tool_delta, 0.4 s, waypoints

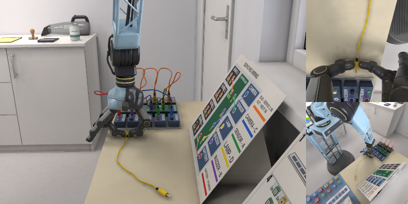R -94 461 979, -2 100 0, -100 -2 0, 8, tips 0 -18 156, 30 118 163, 0 14 159, -30 117 163. Base. Camera 463, -1 33 94, 100 2 0

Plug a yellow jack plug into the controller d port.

R500499501500500500495t500503502i500507494m500497501r500508494 B500500500
